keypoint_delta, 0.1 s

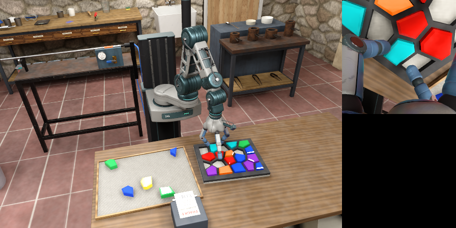R 172 864 1034, 0 100 0, -100 0 -9, 43, tips 0 -31 157, 120 0 141, 0 31 157, -123 0 139. Base. Camera 1729, -3 55 83, 100 5 0

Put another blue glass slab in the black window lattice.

R500498500496500501505499501t500501500i504500497m500500500r499500499 B500500500
